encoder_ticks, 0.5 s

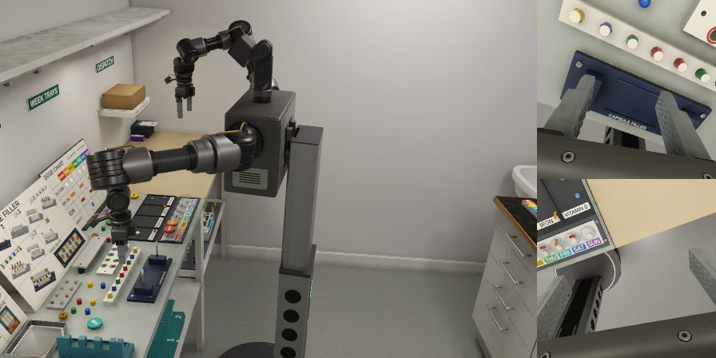R joints -34 136 29 103 -66 32 135, 484 -446 1288, 0 0 -100, 0 -100 0, 110. L joints 96 49 -121 119 -64 -9 -3, 423 333 1033, 0 -1 -100, 33 -94 1, 58. Torso joints 923. Base. Camera -251 1592 1932, 15 -90 -41, -98 -19 5
1659,3594,2372,3221,1300,2412,3585,110,3144,2601,666,3406,1318,1947,2011,58,923,0,0,2048

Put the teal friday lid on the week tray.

1659,3595,2373,3221,1300,2411,3585,110,3167,2775,633,3266,1330,2001,1434,58,923,0,0,2048
